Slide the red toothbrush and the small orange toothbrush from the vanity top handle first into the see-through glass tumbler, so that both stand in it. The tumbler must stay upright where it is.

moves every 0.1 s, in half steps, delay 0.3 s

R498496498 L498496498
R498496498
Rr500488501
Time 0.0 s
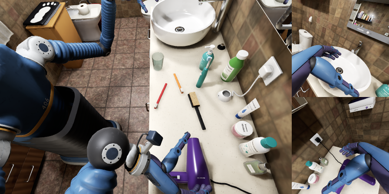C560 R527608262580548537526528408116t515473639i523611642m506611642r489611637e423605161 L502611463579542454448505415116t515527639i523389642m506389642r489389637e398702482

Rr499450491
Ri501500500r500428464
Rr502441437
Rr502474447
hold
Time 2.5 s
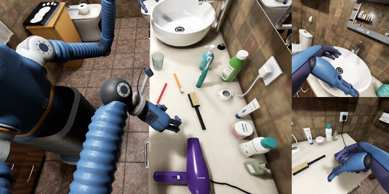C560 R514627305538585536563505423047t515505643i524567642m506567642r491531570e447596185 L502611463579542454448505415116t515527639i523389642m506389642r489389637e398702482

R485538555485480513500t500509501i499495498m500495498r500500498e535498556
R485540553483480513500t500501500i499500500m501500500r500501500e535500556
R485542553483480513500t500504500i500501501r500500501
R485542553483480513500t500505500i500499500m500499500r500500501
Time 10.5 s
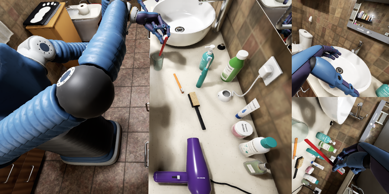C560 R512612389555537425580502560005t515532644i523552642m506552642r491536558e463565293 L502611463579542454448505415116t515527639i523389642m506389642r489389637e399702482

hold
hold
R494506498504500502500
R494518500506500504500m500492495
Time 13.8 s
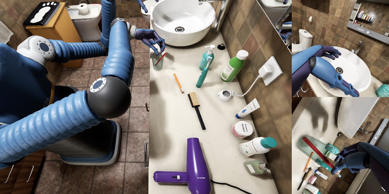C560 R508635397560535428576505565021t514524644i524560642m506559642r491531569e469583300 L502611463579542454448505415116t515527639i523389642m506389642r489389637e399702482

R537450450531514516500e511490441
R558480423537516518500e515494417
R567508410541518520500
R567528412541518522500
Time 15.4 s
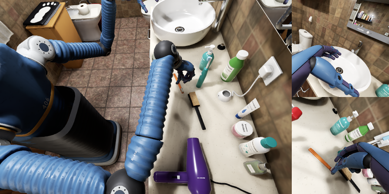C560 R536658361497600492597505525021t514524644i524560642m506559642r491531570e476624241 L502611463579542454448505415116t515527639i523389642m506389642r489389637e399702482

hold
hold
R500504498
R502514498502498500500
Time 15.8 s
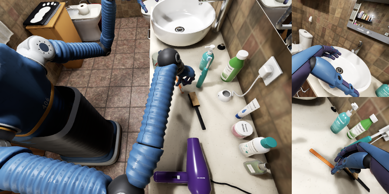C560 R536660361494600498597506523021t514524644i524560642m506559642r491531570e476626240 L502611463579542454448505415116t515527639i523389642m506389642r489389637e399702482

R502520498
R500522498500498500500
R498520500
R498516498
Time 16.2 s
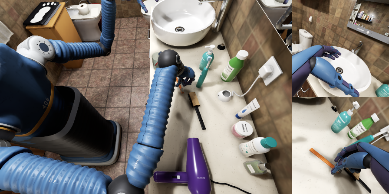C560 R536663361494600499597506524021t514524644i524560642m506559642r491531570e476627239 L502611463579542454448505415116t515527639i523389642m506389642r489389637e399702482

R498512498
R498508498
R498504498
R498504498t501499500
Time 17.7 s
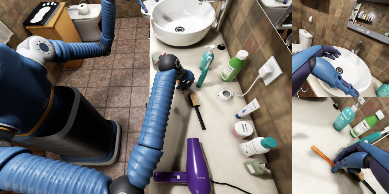C560 R537668361495600499597506525010t515528644i524553642m506552642r491531570e476630239 L502611463579542454448505415116t515527639i523389642m506389642r489389637e399702482

Rt501512500i499497498m500494497r500500496
R496498498r500500496
R498490498500498500500r500501496
R498480498r500501496e503502510
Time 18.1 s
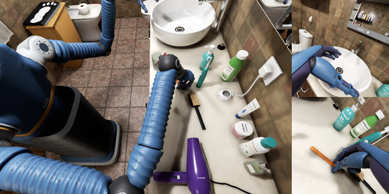C560 R537668361494600499597506525009t514528644i523553641m506552642r491532569e476630239 L502611463579542454448505415116t515527639i523389642m506389642r489389637e399702482

R498470498
R496460498r500501497
R496442500498498498500r500501497
R496426502496496496500
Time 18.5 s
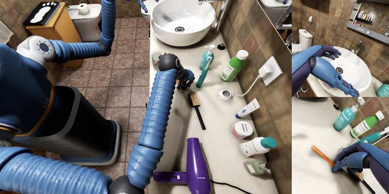C560 R537666361494600498597506525008t515529644i523553641m507552642r491533564e476630239 L502611463579542454448505415116t515527639i523389642m506389642r489389637e399702482

R496410504494494492500r500501497
R494400506489492489500
R493394510485488483500
R491390515479484477500r500502499e500428532
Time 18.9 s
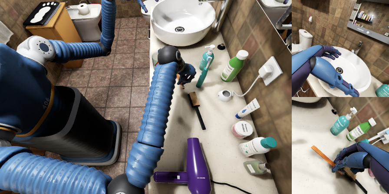C560 R536655361496600497596505527008t515529644i523553641m507552642r491534560e476623240 L502611463579542454448505415116t515527639i523389642m506389642r489389637e399702482

R487386519474480473500
R481384525472476470500
R472384530468474466500
R462388534468474464500
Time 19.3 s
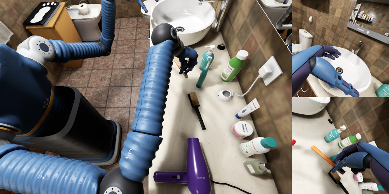C560 R536631364511598484593495537008t515529644i523553641m507552642r491536557e476603247 L502611463579542454448505415116t515527639i523389642m506389642r489389637e399702482

R446398543468474464500e482418543
R435426548468474464500e484436543
R421466555466474464500
R421506555466472464500
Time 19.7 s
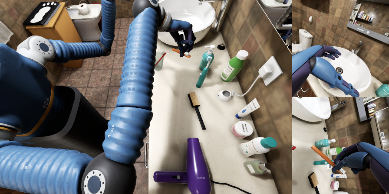C560 R531606370540586467581484556008t515529644i523553641m507552642r491536557e472582254 L502611463579542454448505415116t515527639i523389642m506389642r489389637e399702482

R429538552466472464500
R440558545468474466500e491472547
R448566541468474466500e481454553
R456562535470474466500e483462551
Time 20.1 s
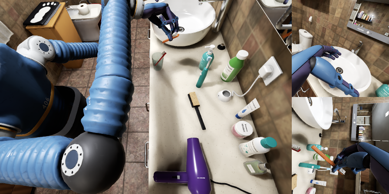C560 R517601382568561459563481575008t515529644i523553641m507552642r491536557e469572262 L502611463579542454448505415116t515527639i523389642m506389642r489389637e399702482

R462556530472476470500
R471544522477482477500
R479528513483488483500e490484535
R488514507491492490500e489482525
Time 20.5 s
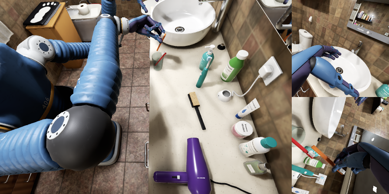C560 R508613391587531463543487589008t515529644i523553641m507552642r491536557e466564272 L502611463579542454448505415116t515527639i523389642m506389642r489389637e399702482

hold
hold
R498498496
hold
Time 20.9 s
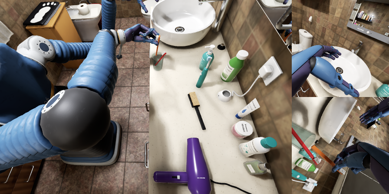C560 R505618394593518468534493594008t515529644i523553641m507552642r491536557e464561276 L502611463579542454448505415116t515527639i523389642m506389642r489389637e399702482

R498500498
R498508498502502496500
R496522498504502496500e515532513
R496538498t500510499m499496499e530566506
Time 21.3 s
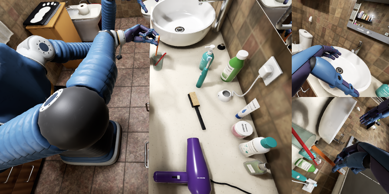C560 R505619394593518468534493594008t515529644i523553641m507552642r491536557e464561276 L502611463579542454448505415116t515527639i523389642m506389642r489389637e399702482

R496552496502500498500e534578506
R496558496e533580508
R494558496e525566511
R494554496e513540517
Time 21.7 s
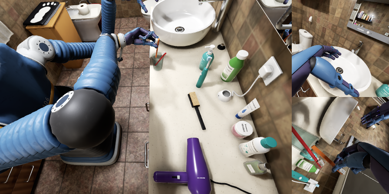C560 R505624394593517467534491593008t515529644i523553641m506552642r491536557e467567277 L502611463579542454448505415116t515527639i523389642m506389642r489389637e399702482

R496546498e501512526
R496534498e496498528
R496520496e497500520
R498506496e499504514
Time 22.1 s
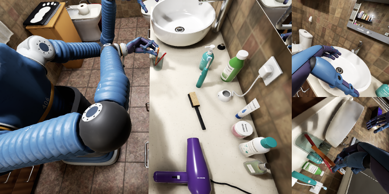C560 R504638394593516467534490593008t514530644i523553641m506552642r491536557e472579279 L502611463579542454448505415116t515527639i523389642m506389642r489389637e399702482

hold
hold
hold
Rt500505500i500498500m500497499
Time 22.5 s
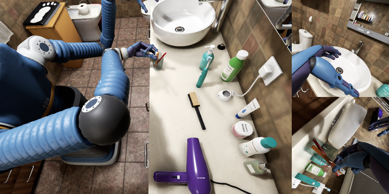C560 R504642393593516467535490593008t514530644i523553641m506552642r491536557e471578281 L502611463579542454448505415116t515527639i523389642m506389642r489389637e399702482

Rt500499500i500499500m500499500
Ri500501500m500501500
hold
Rt500499500i500502500m500501500
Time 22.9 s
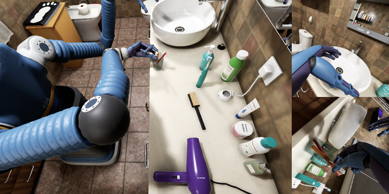C560 R504642393593516467535490593009t514529644i524553642m506553643r491536557e471578281 L502611463579542454448505415116t515527639i523389642m506389642r489389637e399702482

Rm500501500
Rt500495500i500505499m500505499r500500501
Rt500492500i500508500m500509499r500498506
Rt500492500i500508500m500508499r500498506
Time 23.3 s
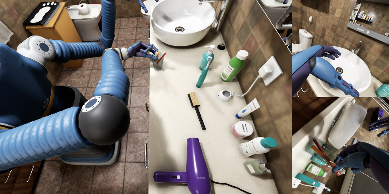C560 R504642393593516467535490593012t514528644i524555642m506554643r491536557e471578281 L502611463579542454448505415116t515527639i523389642m506389642r489389637e399702482

Ri500504501m500505500r500498507
Rr500498506
Rr500498505
R492494500r500498504
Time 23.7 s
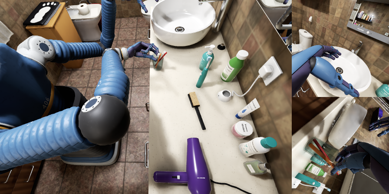C560 R504642393593516467535490593028t514520644i524564642m506563642r491534564e471578281 L502611463579542454448505415116t515527639i523389642m506389642r489389637e399702482

R484492503e503514512
R472486506502500502500e508524504
R460478508502500506500e512538501
R449468511505500512500e518556495
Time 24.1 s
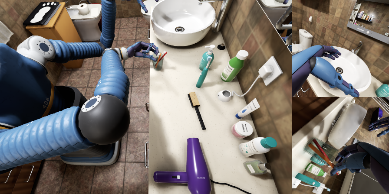C560 R503642394593516467534490593029t514520644i524564642m506564642r491531570e471579282 L502611463579542454448505415116t515527639i523389642m506389642r489389637e399702482

R440458509507500520500e520566491
R438450507509500526500e514546491
R438444503512500529500e502508498
R438442503512500531500e488462505
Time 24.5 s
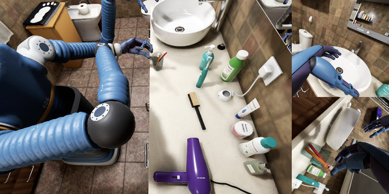C560 R492637397591526468535490593029t514520644i524564642m506564642r491531570e474588279 L502611463579542454448505415116t515527639i523389642m506389642r489389637e399702482

R440442501512500533500e478426499
R444448501512500533500e482442495
R452448501512502533500e494478492
R464464500510502530500
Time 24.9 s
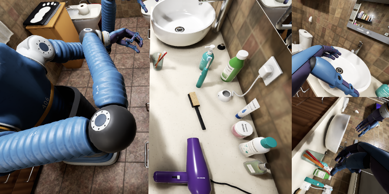C560 R481628398584546471537490592029t514520644i524564642m506564642r491531570e474586278 L502611463579542454448505415116t515527639i523389642m506389642r489389637e399702482

R478474499507500524500
R486482499505500514500
hold
hold
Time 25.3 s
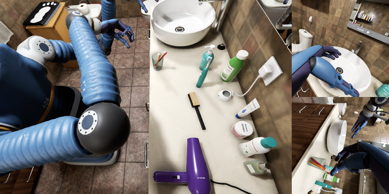C560 R471620399570567475540493592029t514520644i524564642m506564642r491531570e472579276 L502611463579542454448505415116t515527639i523389642m506389642r489389637e399702482

hold
hold
hold
hold
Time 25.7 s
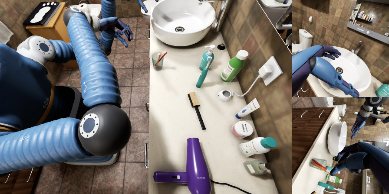C560 R470619399568569476540493591029t514520644i524564642m506564642r491531570e472579276 L502611463579542454448505415116t515527639i523389642m506389642r489389637e399702482

hold
hold
hold
hold
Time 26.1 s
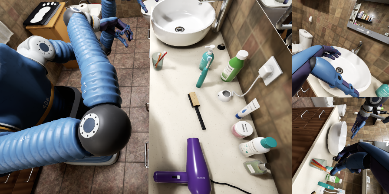C560 R470619399568569476540493591029t514520644i524564642m506564642r491531570e472579276 L502611463579542454448505415116t515527639i523389642m506389642r489389637e399702482

hold
hold
hold
hold
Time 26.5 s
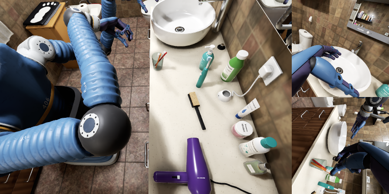C560 R470619399568569476540493591029t514520644i524564642m506564642r491531570e472579276 L502611463579542454448505415116t515527639i523389642m506389642r489389637e399702482

done
